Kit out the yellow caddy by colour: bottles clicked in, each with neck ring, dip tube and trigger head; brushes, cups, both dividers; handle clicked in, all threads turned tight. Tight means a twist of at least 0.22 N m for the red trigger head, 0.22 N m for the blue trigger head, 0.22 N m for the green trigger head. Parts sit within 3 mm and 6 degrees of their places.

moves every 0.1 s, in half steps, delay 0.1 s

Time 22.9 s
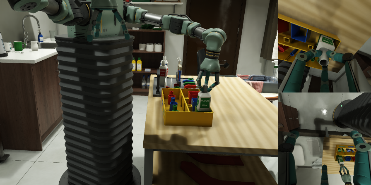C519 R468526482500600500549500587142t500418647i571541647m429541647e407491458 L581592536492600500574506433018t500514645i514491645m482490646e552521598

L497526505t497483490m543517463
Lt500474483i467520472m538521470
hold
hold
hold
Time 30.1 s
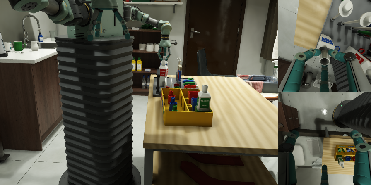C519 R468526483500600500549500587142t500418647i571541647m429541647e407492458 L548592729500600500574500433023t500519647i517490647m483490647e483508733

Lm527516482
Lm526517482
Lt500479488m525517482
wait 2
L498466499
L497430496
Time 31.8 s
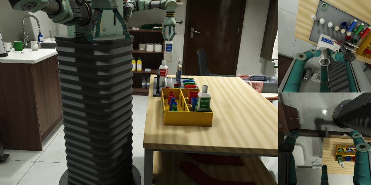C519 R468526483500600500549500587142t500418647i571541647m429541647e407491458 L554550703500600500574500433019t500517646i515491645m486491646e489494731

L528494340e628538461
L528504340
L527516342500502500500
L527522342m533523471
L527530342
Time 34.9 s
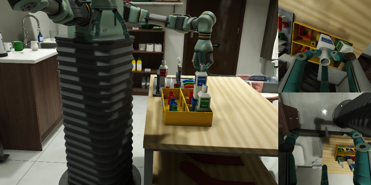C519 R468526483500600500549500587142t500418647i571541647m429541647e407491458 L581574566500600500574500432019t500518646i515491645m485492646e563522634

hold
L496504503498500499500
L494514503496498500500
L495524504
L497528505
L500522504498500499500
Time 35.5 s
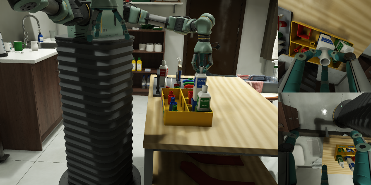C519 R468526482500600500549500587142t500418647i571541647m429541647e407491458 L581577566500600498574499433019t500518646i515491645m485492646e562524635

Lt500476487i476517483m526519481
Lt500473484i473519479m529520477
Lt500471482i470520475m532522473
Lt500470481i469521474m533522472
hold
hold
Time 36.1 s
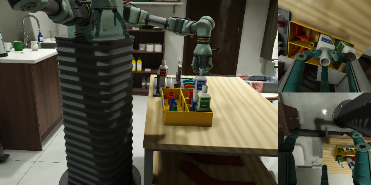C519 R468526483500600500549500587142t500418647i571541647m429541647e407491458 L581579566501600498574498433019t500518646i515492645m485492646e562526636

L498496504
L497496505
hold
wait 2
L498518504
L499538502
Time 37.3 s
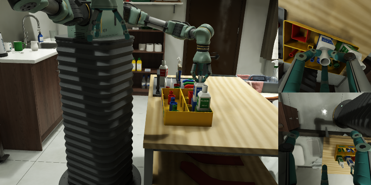C519 R468526482500600500549500587142t500418647i571541647m429541647e407491458 L581590566501600498574498433019t500518646i515492645m485492646e560532636

L498522504t500477487
L498520504t500475486i477517483m525519481
L497524505t500473484i473518480m528521478
L500524504t500470481i470520476m531522474
Li467519473m535520471
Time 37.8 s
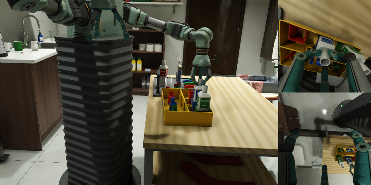C519 R467526483500600500549500587142t500418647i571541647m429541647e407491458 L580593566501600497574497433019t500518646i515492645m485492645e560533635

hold
hold
hold
L496528507
L496532507
L496534507
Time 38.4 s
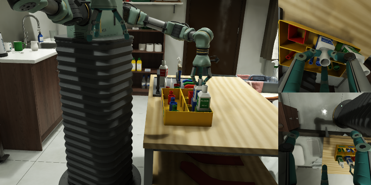C519 R468526483500600500549500587142t500418647i571541647m429541647e407491458 L581593566501600497574497433018t500517645i515491644m486491645e560534635

hold
L499532506
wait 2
L499524506t500484493i481511490m519512489
L499516506t500501500i499500500m501500500
L499510506t500502500i501500500m499500500
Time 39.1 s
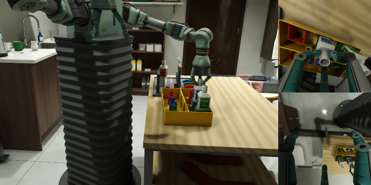C519 R467526483500600500549500587142t500418647i571541647m429541647e407491458 L581594566501600497574497433019t500517645i515491644m486491645e560534635

L499506506t500503500i502499500m498499500
L499504506t500504500i503499500m498499500
L497496505t500506501i505497501m494497501
L497472505t500508502i507497502m492497502
L497440505t500510502i509496503m491496502
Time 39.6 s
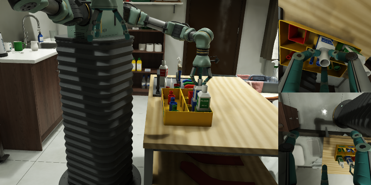C519 R468526482500600500549500587142t500418647i571541647m429541647e407491458 L581594566501600498574498433025t500521645i518489644m483489644e560533635

L497400510t500505501i505498502
L493378521t500501500i501499500m498499500
L483376548i499500500
L476390573m501501500
L466416604
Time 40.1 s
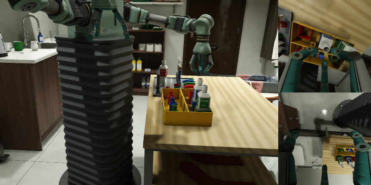C519 R468526482500600500549500587142t500418647i571541647m429541647e407491458 L580575569501600498574498433041t500528647i524486646m475485646e563522639

L462440625
L456464640502500501500
L454484648e471498637
L452498651e459506637
L452510651
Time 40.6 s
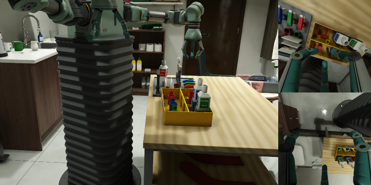C519 R468526483500600500549500587142t500418647i571541647m429541647e407491458 L571562595502600498574497433040t500528646i524486647m476486646e561515665

L453516650
L452522647
L452526647504500502500
L452528647
L452530647
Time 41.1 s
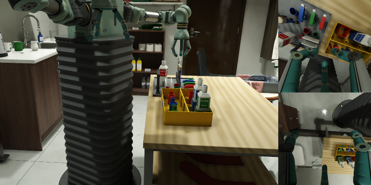C519 R468526483500600500549500587142t500418647i571541647m429541647e407492458 L561566627501600498574498433040t500528646i524486647m476486646e546515696

L452528647
L452528647
L452528647
L452528647
L453528641
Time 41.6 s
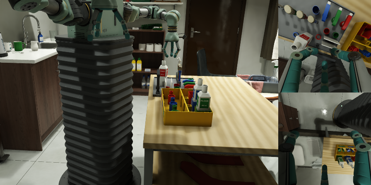C519 R468526483500600500549500587142t500418647i571541647m429541647e407492458 L551573659501600499574499433040t500528646i524486647m476486646e518504721

L459524621502500501500e396450537
L468518596e418468526
L479510559e451484514
hold
L496500507
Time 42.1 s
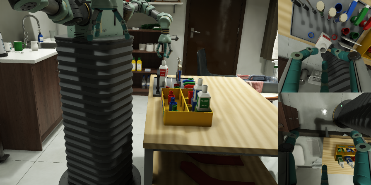C519 R468526483500600500549500587142t500418647i571541647m429541647e407491458 L543578683500600500574500433040t500528646i524486647m476486646e496493729

hold
hold
hold
hold
L496496498
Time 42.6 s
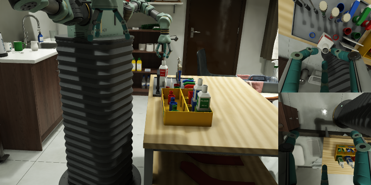C519 R468526483500600500549500587142t500418647i571541647m429541647e407491458 L542578684500600500574500433040t500528646i524486647m476486646e495493729

hold
hold
L498498499
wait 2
L498524499
L501550498
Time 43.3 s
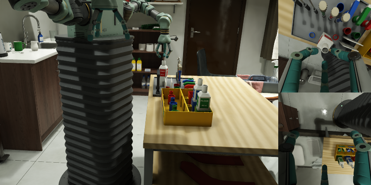C519 R468526483500600500549500587142t500418647i571541647m429541647e407491458 L542578684500600500574500433040t500528646i524486647m476486646e496493729

L500570500
L500570500t500496500i497502500m503502500
L497548501t500495500i496503500m504502500
L497524501i496503500
Lt500495500i496503500m504502500
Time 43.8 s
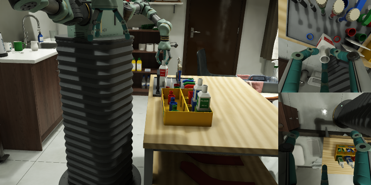C519 R468526483500600500549500587142t500418647i571541647m429541647e407491458 L543591683500600500574500433035t500525646i522487647m478487646e501496728

Lt500495500i496502500m504502500
Lt500495500i495502500m504502500
L498498499t500495500i495502500m504502500
Lt500501500i498501500m499500500
Lt500489495i486509492m514508493
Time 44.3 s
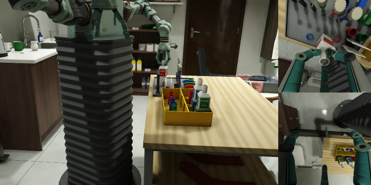C519 R468526483500600500549500587142t500418647i571541647m429541647e407491458 L543592683500600500574500433023t500519647i517490647m482490647e502497728

Lt500478487i473516480m527516481
L497498501t500470481i465521470m536520471
Li466519471
Lt500472482i467519472
Li467519473
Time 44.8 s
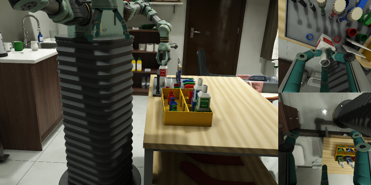C519 R468526483500600500549500587142t500418647i571541647m429541647e407491458 L543592683500600500574500433018t500516645i514492645m484490646e502497728

Lt500473483
hold
L498492499
L498466499
L500432496
L506398481500498500500
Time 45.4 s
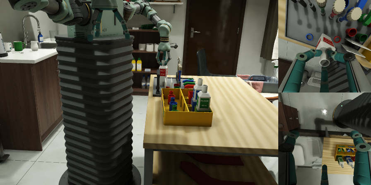C519 R468526483500600500549500587142t500418647i571541647m429541647e407491458 L543591683500600500574500433018t500516645i514492645m484490646e501496728

L513380459e497496501
L528386428500496500500i466518473m535521471
L541406399500494500500
L555436375500490500500
L560462360500490500500
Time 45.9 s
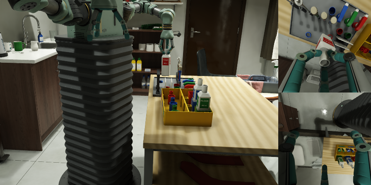C519 R468526483500600500549500587142t500418647i571541647m429541647e407492458 L547569673500600500575500434018t500516645i514492645m483490646e504496727

L564488353500488500500
L563504350500488500500
L562514349500488500500e638574372
L562520349500490500500
L562522349498490499500
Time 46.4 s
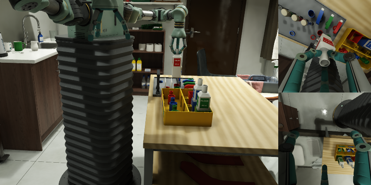C519 R468526483500600500549500587142t500418647i571541647m429541647e407492458 L562566642500600500581501441018t500516645i514491645m483491646e536513707

L561524351498490499500
L562526352499490497500
L560524357501490498500
L555520375501492498500
L540516401500492500500
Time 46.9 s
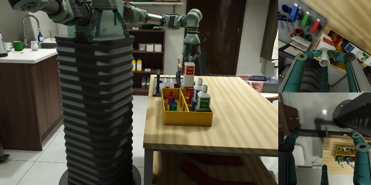C519 R468526483500600500549500587142t500418647i571541647m429541647e407491458 L576571609500600500585501447018t500516645i514491645m483491646e556522676

L523508442
L509502475
hold
hold
L498498504498500499500
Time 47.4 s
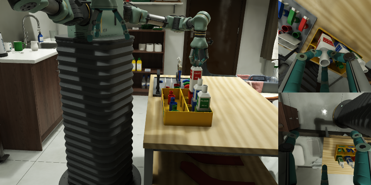C519 R468526483500600500549500587142t500418647i571541647m429541647e407491458 L582574596499600501587501450018t500516645i514491645m483491646e560524662

hold
L499498502
hold
hold
hold
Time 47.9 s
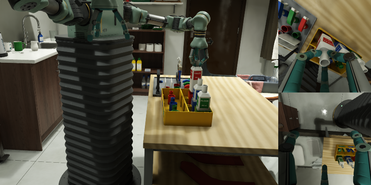C519 R468526483500600500549500587142t500418647i571541647m429541647e407491458 L582574596500600500587500450018t500516645i514491645m483491646e560524663

L500496504
hold
hold
Li467518474m536521470
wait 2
L499500502500504500500
L499504502497508501500
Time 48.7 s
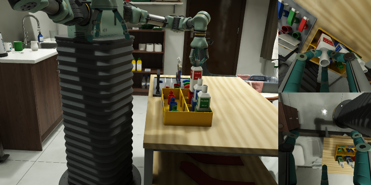C519 R468526483500600500549500587142t500418647i571541647m429541647e407491458 L582574596500600500587500450018t500516645i514491645m483491646e560524663

L499506502497512501500
L499506502496512503500
L499504502
L499504502
L498514504500502500500
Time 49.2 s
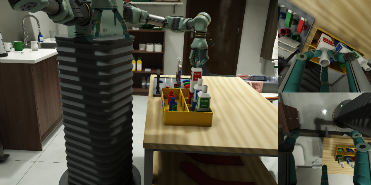C519 R468526483500600500549500587142t500418647i571541647m429541647e407491458 L582575596498600499583501444018t500516645i514491645m483491646e560525663

L496524503
L496524503
hold
hold
Lt499473483m536521469
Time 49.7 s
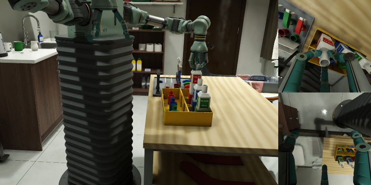C519 R468526483500600500549500587142t500418647i571541647m429541647e407491458 L582579596498600499583501444018t500516645i514491645m483491646e559527663

Lt499473483
L499500502t499473483
L499518502t499473484
L499538502t499474484
L499554502t499473483
L499560502t499473483
L499552502t499473483
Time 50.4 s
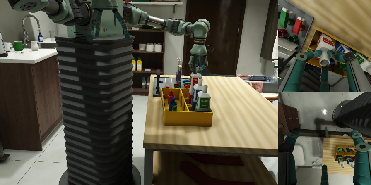C519 R468526483500600500549500587142t500418647i571541647m429541647e407491458 L582585596498600499583501444018t500516645i514491645m483491646e558530663

L498542504t499474483m537521468
L498532504t499474483
L498528504t499474484i468518475
L496528503t499474484m536520470
L496534503t499474484
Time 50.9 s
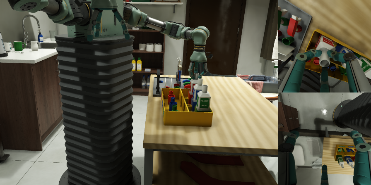C519 R468526483500600500549500587142t500418647i571541647m429541647e407491458 L582593596499600498583500444018t500516645i514491645m484490645e557534663

L496534503t500473483i467520473m534520473
hold
L497532505
hold
hold
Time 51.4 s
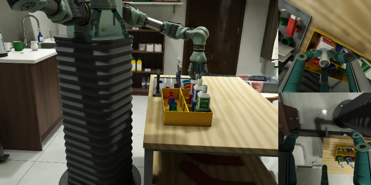C519 R467526483500600500549500587142t500418647i571541647m429541647e407491458 L582594596499600498583499444018t500516645i514491645m484490645e557535662

L497526505t500479488i474516481m528516481
L497518505t500493497i490506496m510506496
L497512505t500501500i500500501m500500501
L497506505t500502500i501499500m499499500
L497504505t500503500i502499500m498499500
L497500505t500504500i503498500m497498500
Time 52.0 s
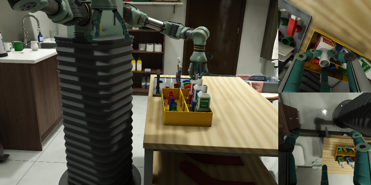C519 R468526482500600500549500587142t500418647i571541647m429541647e407491458 L582594596499600498583500444022t500518645i515490645m482489645e557535662

L497484505t500508501i507497501m495497501
L495466504t500510502i509496502m494497501
L496448503t500507502i507497502m496498501
L496444503t500502501i503499501m499500501
L498460504
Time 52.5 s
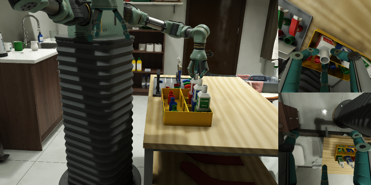C519 R468526483500600500549500587142t500418647i571541647m429541647e407491458 L582590596498600499583501444038t500527646i523487646m476486646e558532663

hold
L499494502
hold
hold
hold
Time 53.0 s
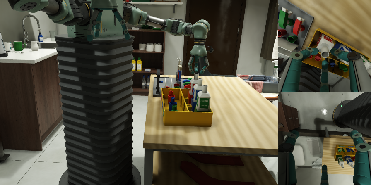C519 R468526483500600500549500587142t500418647i571541647m429541647e407491458 L582585596498600499583501444038t500527646i524486646m476487647e559529663

hold
Lt500503501i502499501m498499501
Lt500516504i513492504m486492504
Lt500532505i530482505m470482504
Lt500546500i540477500m460477500
Lt500535497i534480496m466480496
Lt500523495
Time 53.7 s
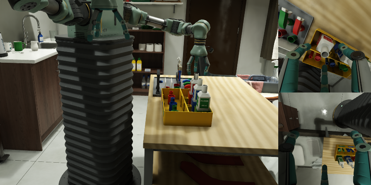C519 R468526483500600500549500587142t500418647i571541647m429541647e407491458 L582585596498600499583501444102t500560652i551471652m449471652e559529663

hold
hold
hold
hold
L492498519500498500500t500488500i493504500m507504500
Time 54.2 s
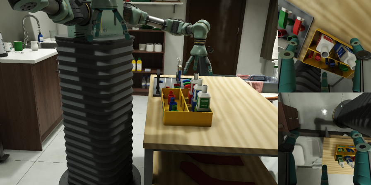C519 R468526483500600500549500587142t500418647i571541647m429541647e407491458 L582585596498600499583501444142t500582647i571459647m429459647e559529663

L485498535500496500500t500487500i490506500m510506500e491506529
L478498554500492500500t500489499i491505499m509505499e485506549
L474496564500492500500t500493499i492505499m508505499e481506556
L471496573500490500500t500494500i491505500m509505500
L468498583500490500500t500495500i490506500m510506500
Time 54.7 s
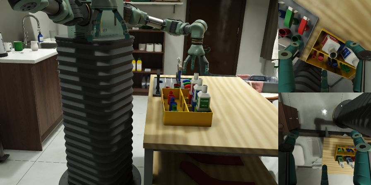C519 R468526483500600500549500587142t500418647i571541647m429541647e407492458 L579585603499600499585501447120t500568646i559466647m441466647e556530671

L466498588500488500500t500495500i490506500m510506500
L464498592500488500500t500494500i490506500m509506500
L464498592500486500500t500493500i490506500m510506500
L463498594502488501500t500492500i490506498m510506498
L463498594502488501500t500491500i490506494m510506495
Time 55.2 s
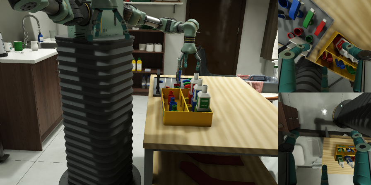C519 R468526483500600500549500587142t500418647i571541647m429541647e407492458 L572585622499600499589500454091t500558647i544474647m455475647e548528689

L463498594500488500500t500491500i490506490m510506490
L463498594500486500500t500492500i494503493m508504491
L463498594500486500500t500489494i496502494m504502494
L463498594502486501500t500488490i497502495m503502495
L463498594501488498500t500489488m502501497
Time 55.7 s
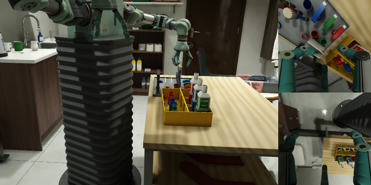C519 R468526483500600500549500587142t500418647i571541647m429541647e407492458 L564585642499600499593500463060t500544645i531482637m470483636e536520707

L464498592501488498500t500489496i493504497m508504496
L464500592500488500500t500501502i500500499m500500499
L464502592502488501500t500501499m499499500
L463506594500488500500t500501497
L463510594500488500500
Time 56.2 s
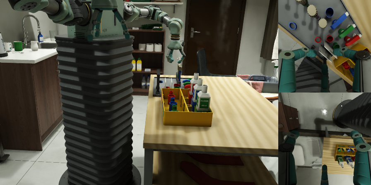C519 R468526483500600500549500587142t500418647i571541647m429541647e407492458 L557585662500600499596500472048t500534637i527484633m473485633e521505719

L464514592500486500500
L465520590500486500500t500499499
L464524587500488500500t500500499
L465530586501488498500
L466536584503488499500
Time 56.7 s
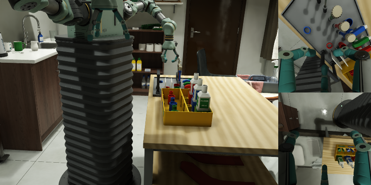C519 R468526483500600500549500587142t500418647i571541647m429541647e407492458 L549589681500600499598500481049t500532634i528484633m472484633e509491724

L470548577503490499500
L472558572500490500500
L475568562500492500500
L477572556500492500500e507530504
L481580544
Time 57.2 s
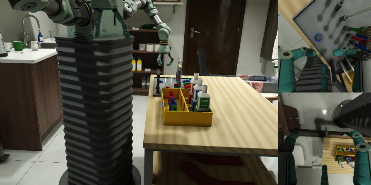C519 R468526483500600500549500587142t500418647i571541647m429541647e407492458 L543600698500600500599500489049t500533633i528484633m472484633e505488725

L486584534501496498500
L489582521
L492574514
L494562506
L496554503
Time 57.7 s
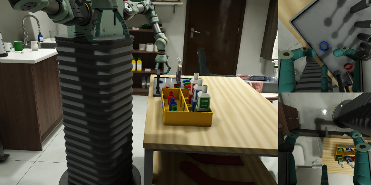C519 R468526483500600500549500587142t500418647i571541647m429541647e407491458 L540618705500600500600500492049t500533633i528484633m472484633e511498724

L497534501
L497516501500498500500
hold
hold
hold
